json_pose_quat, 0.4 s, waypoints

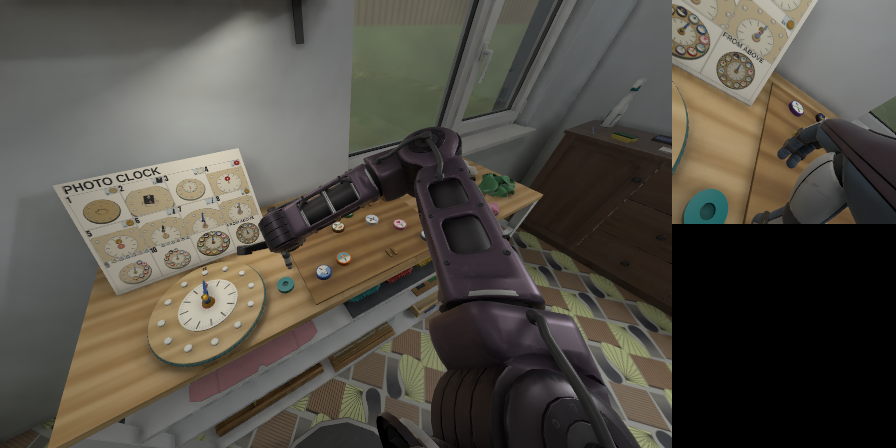R 507 -125 104, 0 -1 -100, 93 -36 0, 54, tips 13 6 105, 20 73 105, 6 72 105, -8 33 55, -18 33 50. Base. Camera 124 -43 549, 64 -37 -67, -50 -87 0
{"arm": {"position": [0.507, -0.125, 0.104], "rotation": [0.002, 0.825, 0.565, -0.003], "gripper": 0.054, "thumb": [0.013, 0.006, 0.105], "index": [0.020, 0.073, 0.105], "middle": [0.006, 0.072, 0.105], "ring": [-0.008, 0.033, 0.055], "little": [-0.018, 0.033, 0.050]}, "base": [0.000, 0.000, 0.000]}

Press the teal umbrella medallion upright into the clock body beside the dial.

{"arm": {"rotation": [0.002, 0.825, 0.566, -0.003], "gripper": 0.061, "thumb": [0.013, -0.011, 0.104], "index": [0.014, 0.089, 0.104], "middle": [0.005, 0.036, 0.066], "little": [-0.017, 0.033, 0.050]}}
